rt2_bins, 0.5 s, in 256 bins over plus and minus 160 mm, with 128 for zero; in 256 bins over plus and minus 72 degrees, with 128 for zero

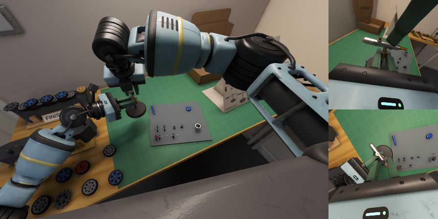R 535 33 1030, 30 -2 -95, -4 -100 1, 25. L 549 37 971, 38 -90 -22, -92 -39 -1, 13. Base. Head -11 50. Camera 173 -15 1343, 62 -13 -77, -20 -98 0

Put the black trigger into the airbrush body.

0 97 107 124 116 131 159 208 130 129 128 129 127 128 254 128 128 128 128 128
